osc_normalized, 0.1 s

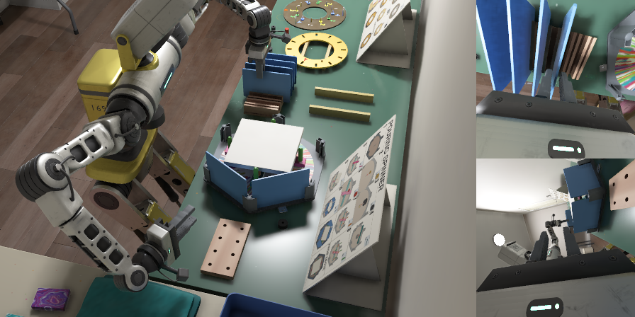R 268 -372 191, 39 92 0, 0 0 -100, 30. L 311 320 118, 0 0 -100, -7 -100 0, 16. Base. Camera 611 -1177 1227, -18 69 -70, 98 21 -5

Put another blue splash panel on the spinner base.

[0.000, 0.000, 0.000, 0.000, 0.000, 0.000, 0.45, 0.000, 0.000, 0.000, 0.000, 0.000, 0.000, 1.00, 0.000, 0.000, 0.000]
